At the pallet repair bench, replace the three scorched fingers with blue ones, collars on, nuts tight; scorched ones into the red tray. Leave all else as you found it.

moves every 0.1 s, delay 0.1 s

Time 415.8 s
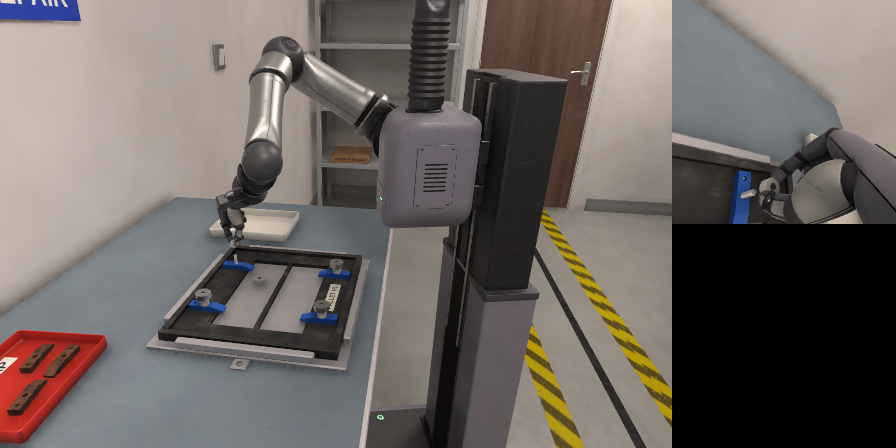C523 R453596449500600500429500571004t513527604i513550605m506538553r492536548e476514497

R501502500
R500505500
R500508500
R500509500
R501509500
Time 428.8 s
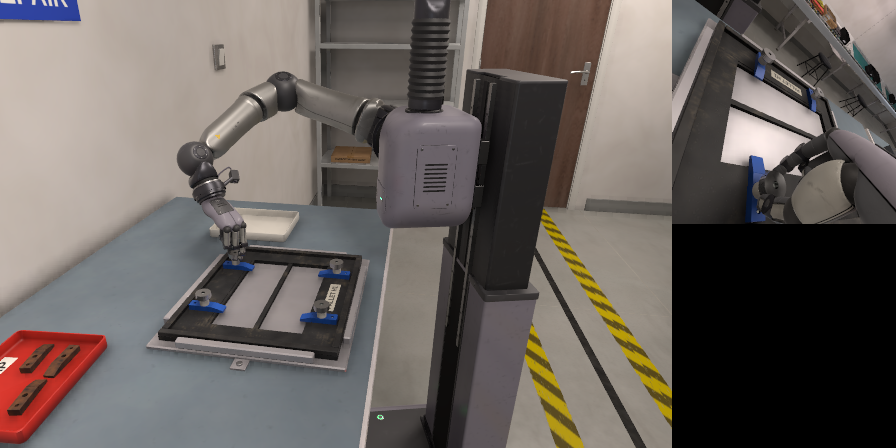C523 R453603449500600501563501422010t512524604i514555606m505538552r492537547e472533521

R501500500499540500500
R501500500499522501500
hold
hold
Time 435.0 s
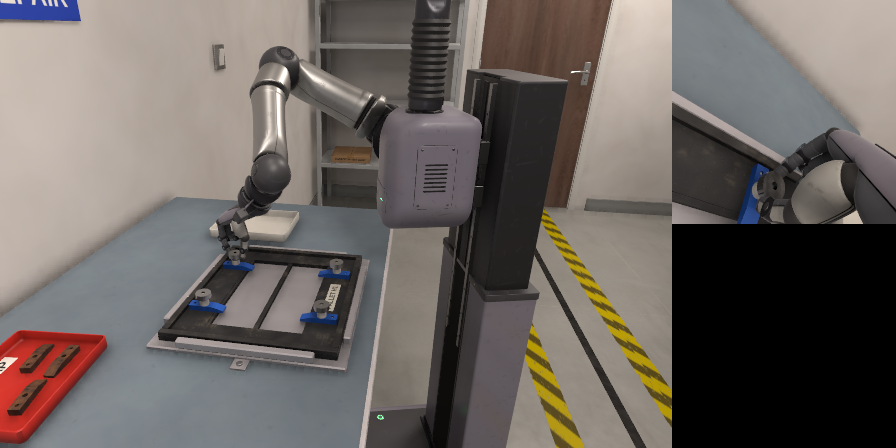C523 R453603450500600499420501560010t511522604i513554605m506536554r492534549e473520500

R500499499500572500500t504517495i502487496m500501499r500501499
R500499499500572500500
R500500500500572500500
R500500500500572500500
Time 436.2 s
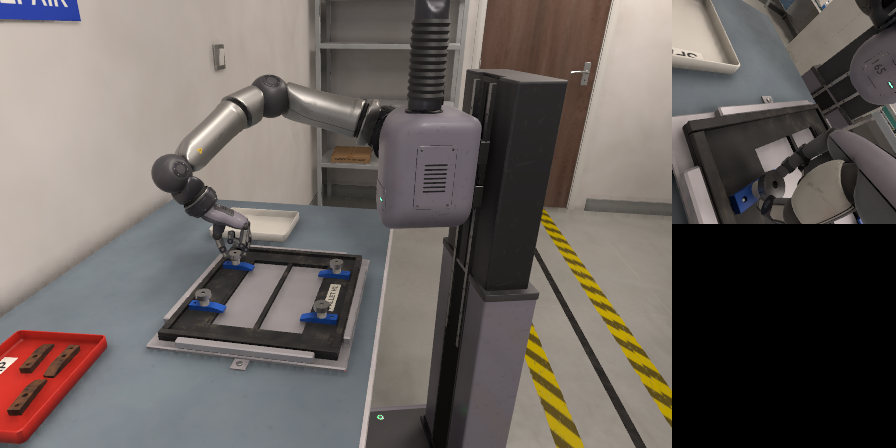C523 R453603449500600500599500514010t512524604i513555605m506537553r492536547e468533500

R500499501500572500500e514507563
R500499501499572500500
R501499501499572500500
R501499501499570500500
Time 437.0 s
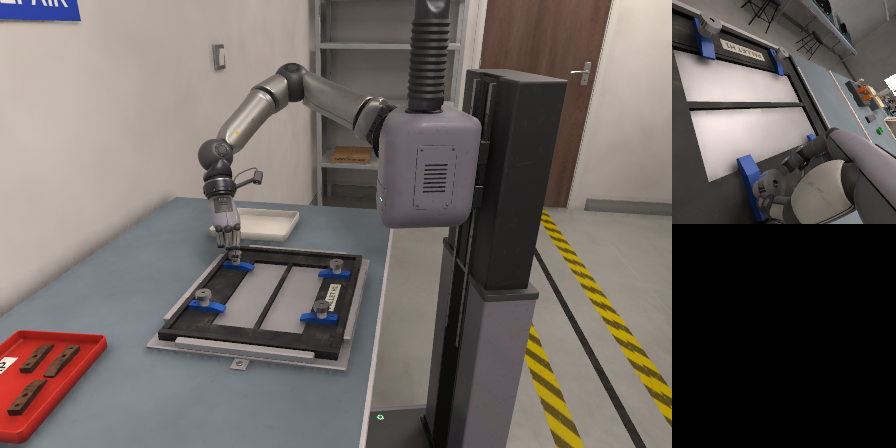C523 R453603449501600501530501405010t513524604i512556605m506537553r492536547e477528529

hold
hold
hold
R502499499500498501500t502511497i502488496
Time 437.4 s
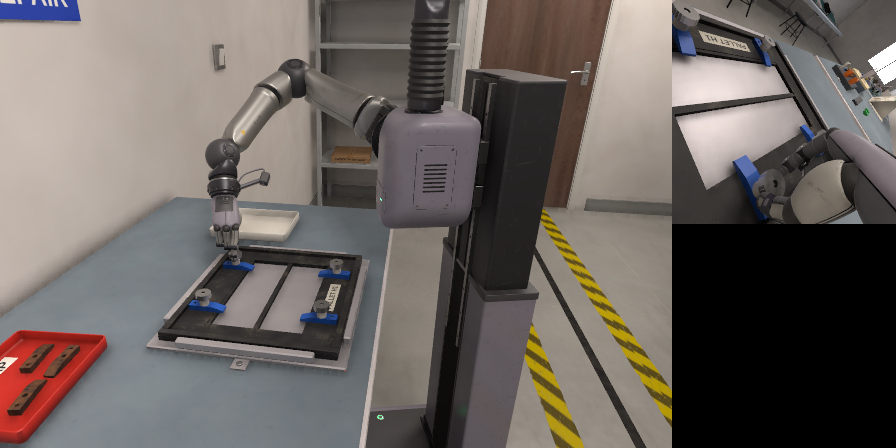C523 R453603449501600500517500401010t513524604i512556605m506537553r492536547e479527530

R502499499500495501500t501504499i501496499
R501499499500491501500t500499500i500501500
R501499500500486501500t500498500i500502500
R501500499500476501500t500497500i500503500
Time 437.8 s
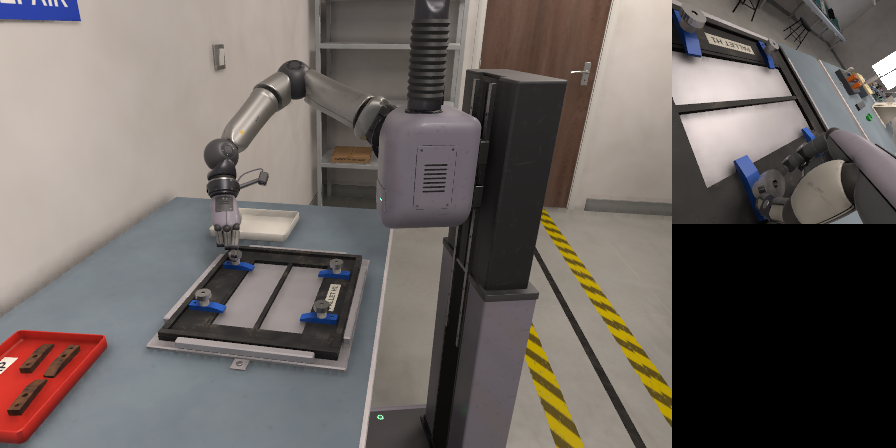C523 R453603449500600500522500402012t513523604i512557605m506537553r492536547e478528530

R501500499500464501500t500497500i500503500
R501500499500450500500i500503500
R500500499500439500500t500497500i500501500m500500501r500500501
R501499499500432500500i500501500m500499505r500499504
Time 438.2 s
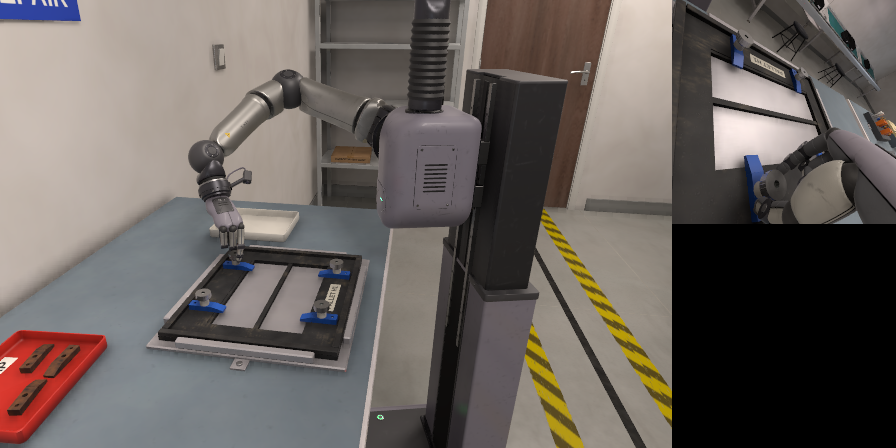C523 R453604450500600500559500419017t513520604i512561605m506537553r492536547e475533526

R501499499500429500500m500500505r500499504
R501499499500428500500t500498500m500500505r500499505
R501499499500428499500t500499501m500500505r500499504
R501499499501428499500r500499504
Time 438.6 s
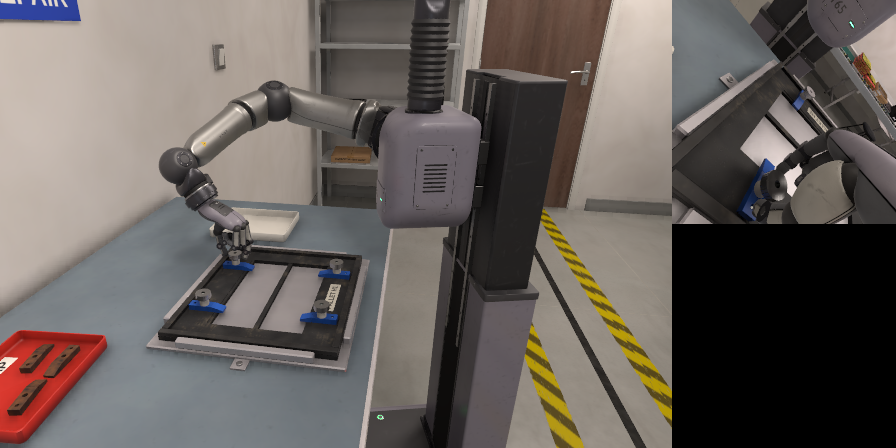C523 R453604450499600499599501483019t513518604i512562605m506537559r492535552e468538511

R502499499501428500500
R501498499501428500500
R501498499500428500500e504481467
R501498499500428500500e508470470
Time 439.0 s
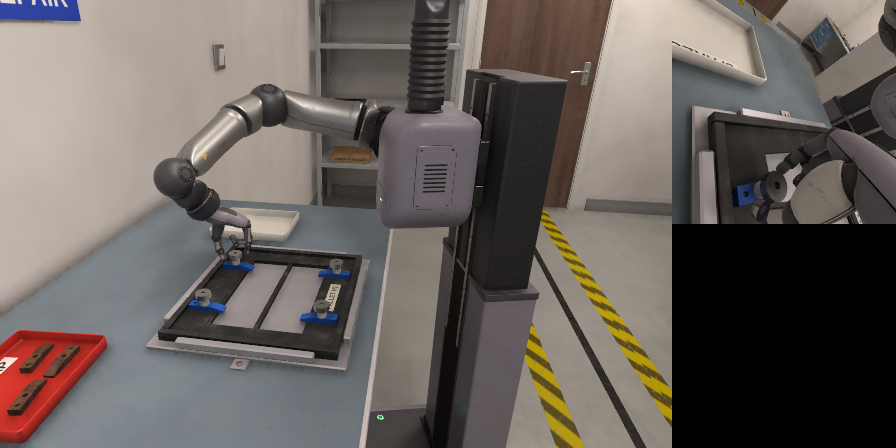C523 R453604449500600500587501550019t513517605i512562605m506537562r492534555e466538497

R501499500501428500500
R501499500501428500500
R501500500501428500500
R501499500500428500500
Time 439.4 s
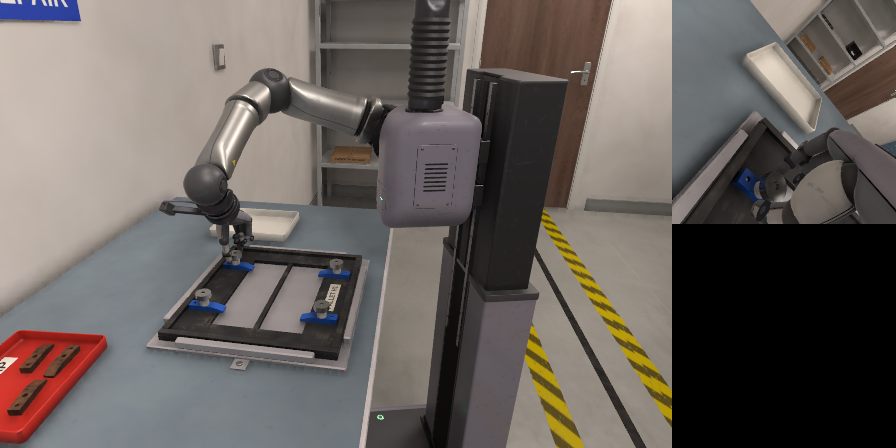C523 R453603449500600500516500599019t513517605i512562605m506537562r492534555e469529490

R501499500500429500500
R501499500500429500500
R501499500501428500500
R501499499501428500500
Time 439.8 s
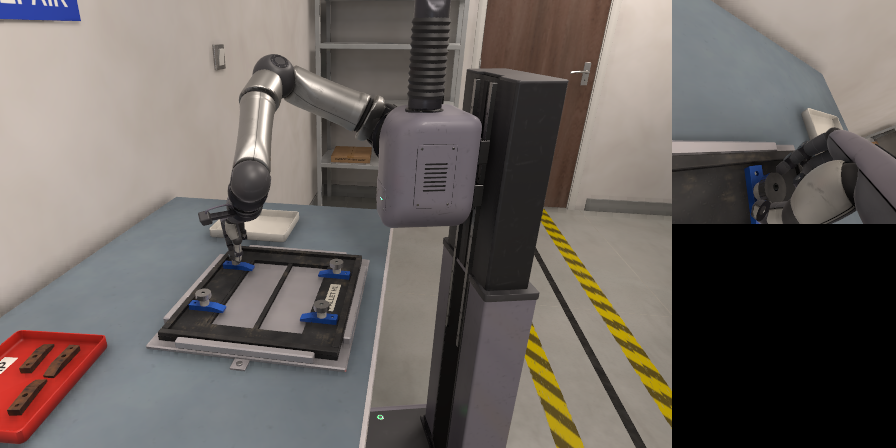C523 R453604450500600499441500581019t513517605i512562605m506537562r492534556e471523494

R501499499500428500500
R502499499500428500500
R502499499500428500500
R502499499500428501500
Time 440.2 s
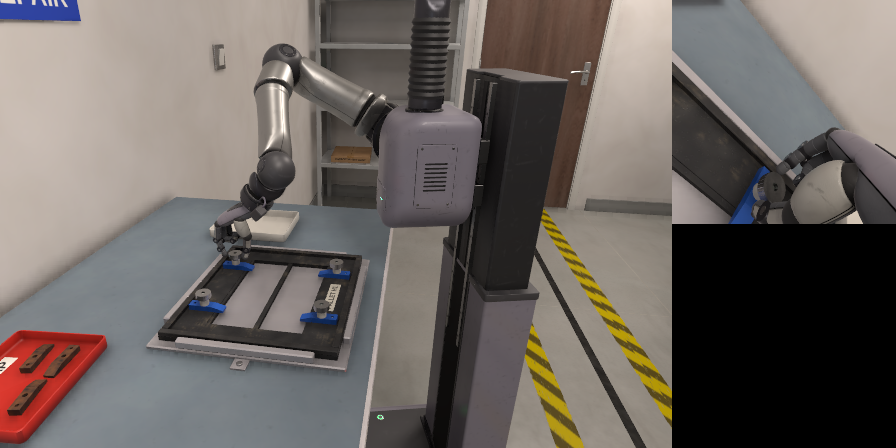C523 R453604449501600500401501515019t513517605i512562605m506537562r492534556e474518507

R502499499500431501500
R501499500500444501500
R501499500499460501500
R500498499499478501500
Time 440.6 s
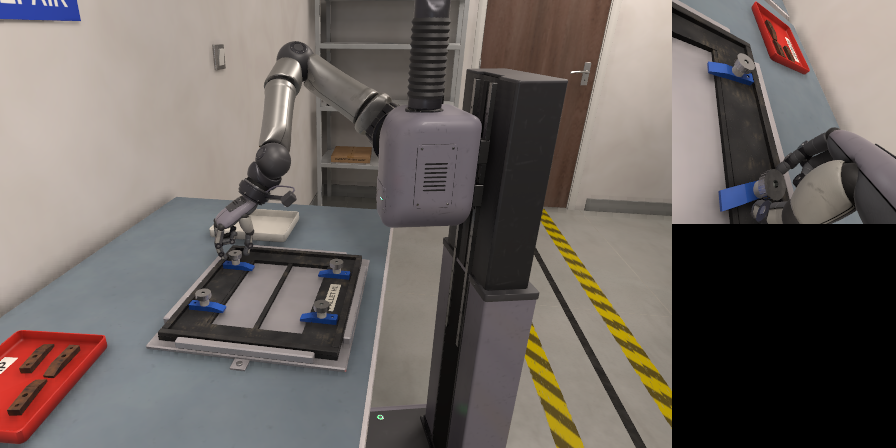C523 R453604450500600500415500447019t513517605i512562605m506537562r492534556e480517523

hold
R500499499500496500500
hold
R501500499
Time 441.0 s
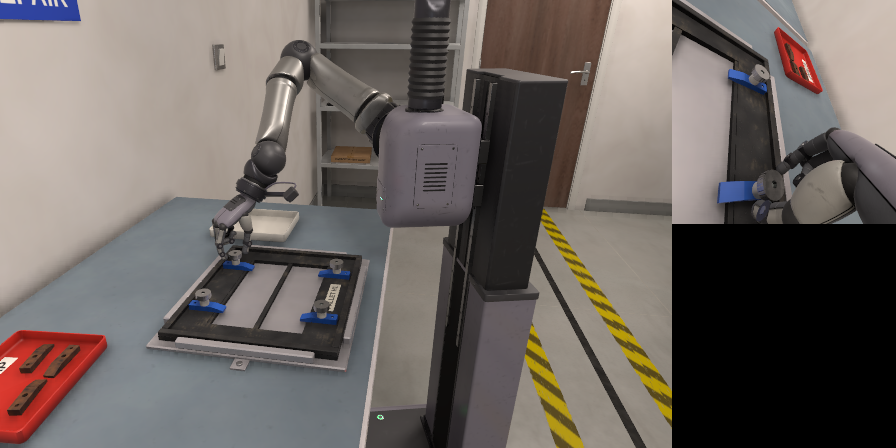C523 R453603450500600500423499436019t513517605i512562605m506537562r492534556e482517526

hold
hold
hold
R501500498
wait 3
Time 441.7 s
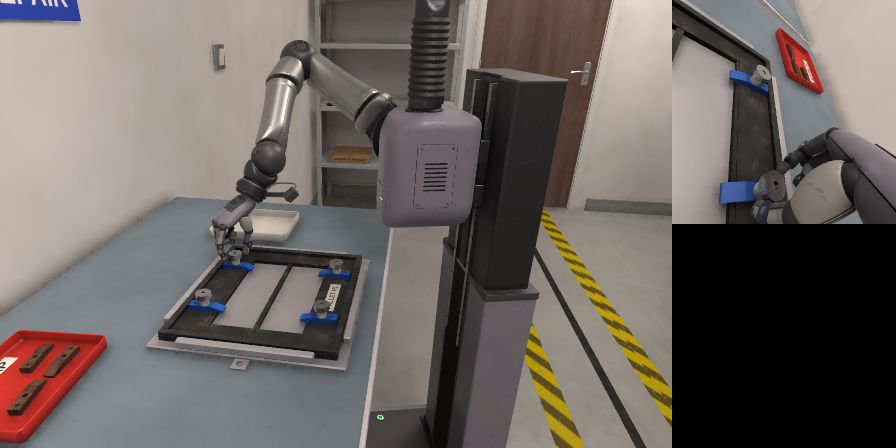C523 R453604449500600500423500436019t513517605i512562605m506537562r492534556e482517525

hold
R501500499500502500500t500506500i500495500
R501500499500503500500
R501500499500504500500e499504501
R500499499500505500500t500505500i501495500e499503500
R500499499500507500500t500500499i500495500e498503499
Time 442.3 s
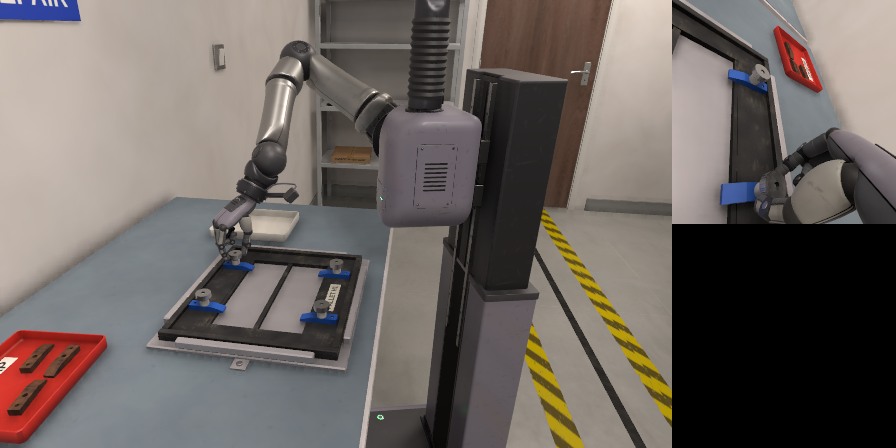C523 R453604449500600500422500438013t513522605i512558605m506537562r492534556e481517525

R500499500500511500500t500502499i500499500
R500500499501520500500t501509498i501494498r500500499
R501500500501531500500t502516496i502488496m500500497r500500497
R501500499500547500500t502518495i502484495
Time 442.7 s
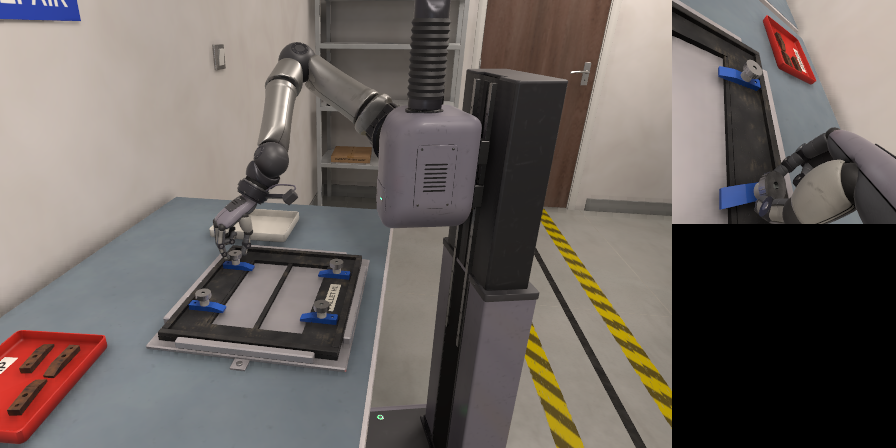C523 R453604449500600500415500447012t512522604i513556605m506537562r492534555e480518524

R500499499500559500500
R500499499500568500500t502517495i502484495m500500497r500500498e482503447
R500499499501571501500r500500498
R501499499501573501500m500500497r500500498
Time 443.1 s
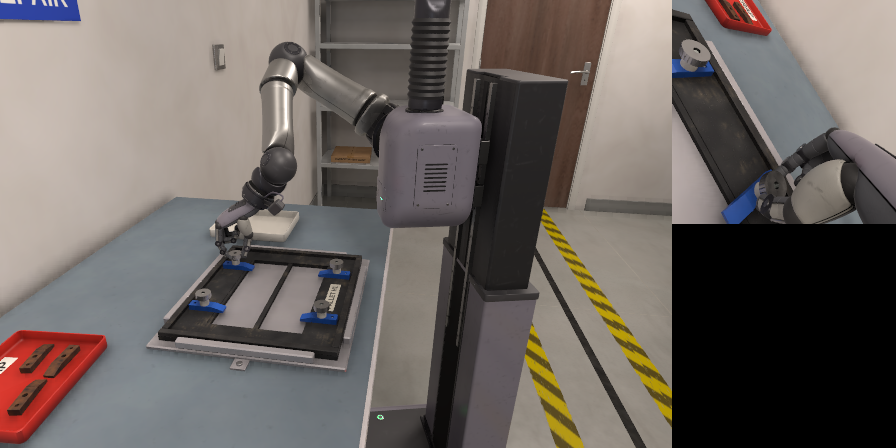C523 R453604449501600500400501501010t512523604i513555605m506537558r492534552e476517512

R501499499501573501500
R501499499501573500500m500500498r500500498
R501499500500573500500
R501499500500573500500m500500498r500501498
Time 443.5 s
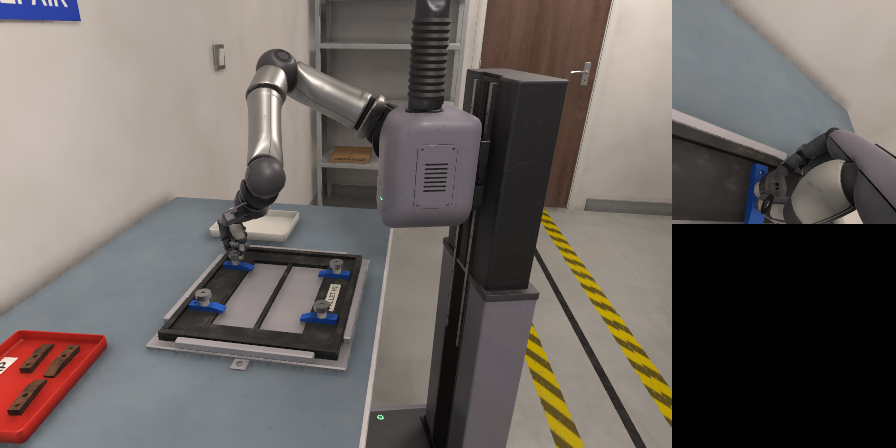C523 R453604449500600500431500573010t512523605i513555605m506537555r492534550e472521496

R501499499500573500500
R501499499501573500500
R501499499501573500500m500501499r500501499
R501500499501573500500
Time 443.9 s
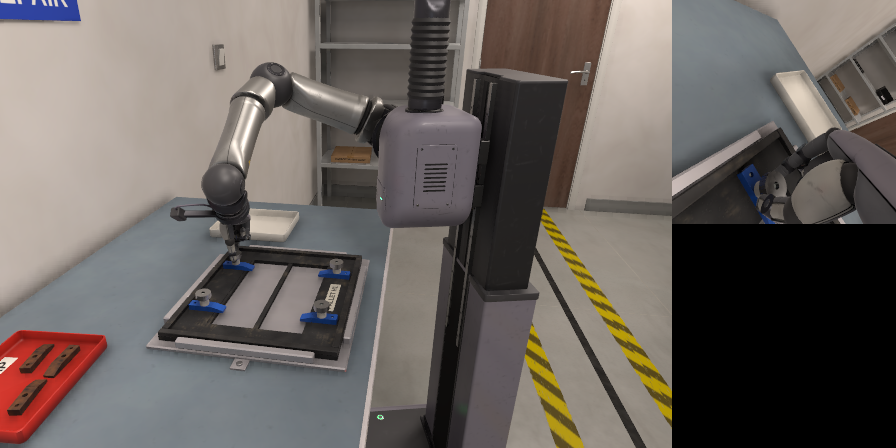C523 R453604449500600499505501600010t512524604i513555605m506537554r492535548e470527490

R501500499500573500500
R501499499500573500500
R501499499500573500500
R501499500500573500500
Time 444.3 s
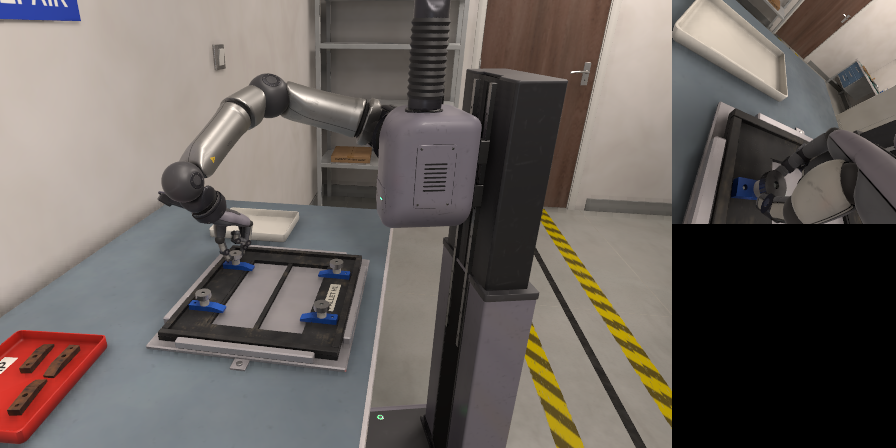C523 R453604449500600499575501566010t513524604i512555605m506538553r492536547e468532492

R501499500500573499500
R501499499500573499500e505505552
R501499499500574499500e510505559
R501499499500574499500e514508562
